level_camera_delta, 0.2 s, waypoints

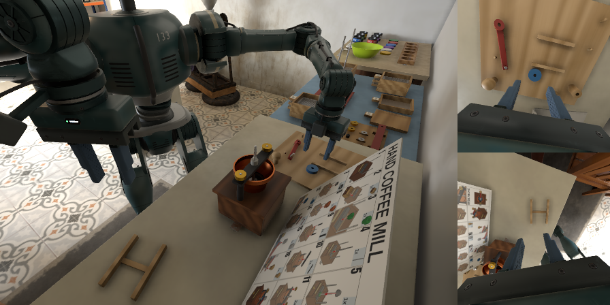R -181 239 255, -1 100 0, -100 -1 9, 40. L 255 423 542, -1 100 1, 75 1 -66, 53. Base. Camera 512, -1 62 79, 100 2 0

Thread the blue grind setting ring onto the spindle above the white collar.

R500500500 L505514503500499500500
